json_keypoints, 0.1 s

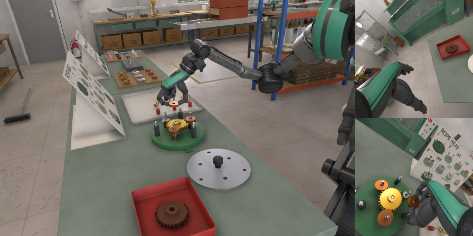R 396 -575 95, 1 0 -100, 84 -55 0, 20, tips 17 23 107, 17 70 107, 6 45 63, -10 42 56, -22 42 51. L 460 1 264, 0 0 -100, -100 0 0, 96, tips 15 12 123, 21 -106 124, 4 -106 125, -13 -107 122, -28 -104 102. Camera 891 87 468, -54 -71 -46, -77 63 -6
{"right": {"points": [395.7, -574.8, 215.3, 379.5, -563.9, 95.2, 413.2, -585.8, 95.4], "thumb": [16.9, 22.6, 106.8], "index": [17.1, 70.4, 107.4], "middle": [6.3, 45.1, 63.0], "ring": [-9.8, 42.0, 56.4], "little": [-21.9, 41.6, 51.2]}, "left": {"points": [460.2, 0.7, 383.8, 402.3, 0.7, 263.7, 518.3, 0.8, 263.8], "thumb": [15.1, 12.0, 123.1], "index": [21.1, -105.7, 124.2], "middle": [4.0, -106.2, 125.3], "ring": [-12.5, -106.8, 121.6], "little": [-28.1, -104.4, 102.2]}}

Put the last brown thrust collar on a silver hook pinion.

{"right": {"points": [424.9, -573.2, 216.7, 415.9, -565.0, 96.7, 435.0, -581.5, 96.8], "thumb": [16.9, 32.1, 103.8], "index": [18.1, 61.9, 104.4], "middle": [6.3, 45.5, 62.6], "ring": [-9.9, 42.2, 56.2], "little": [-21.4, 41.6, 51.6]}, "left": {"points": [460.7, 0.8, 383.6, 402.6, 0.8, 263.6, 518.6, 0.8, 263.6]}}
